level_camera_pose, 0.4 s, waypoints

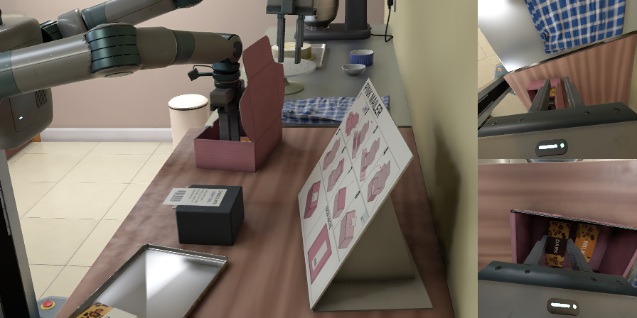R -55 591 1522, 0 100 0, 33 0 94, 50. L 113 415 1716, -8 99 -12, 94 4 -33, 36. Base. Camera 619, -2 38 93, 100 6 0
R486648631500600500533500594050 L528604679492599488594504467036 B500500500

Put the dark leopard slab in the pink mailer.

R486649631500600500533500594063 L528603679
